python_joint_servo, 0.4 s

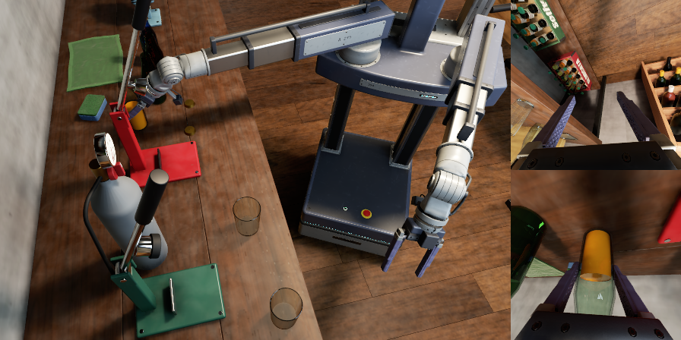R joints 53 120 100 -24 -53 36, 451 -826 72, 11 -67 -73, 99 16 0, 60. L joints -10 69 102 0 -60 25, 730 49 40, 49 -9 -87, -20 96 -21, 80. Torso joints 617. Camera 1151 -199 932, -55 -17 -82, -28 96 -1
right.servo_j([0.923, 0.120, 0.100, -0.413, -0.920, 0.632])
right.gripper.move(0.060)
left.servo_j([-0.173, 0.069, 0.102, 0.006, -1.047, 0.432])
left.gripper.move(0.080)
torso.move(0.617)

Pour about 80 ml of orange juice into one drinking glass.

right.servo_j([0.907, 0.116, 0.096, -0.462, -0.903, 0.652])
right.gripper.move(0.049)
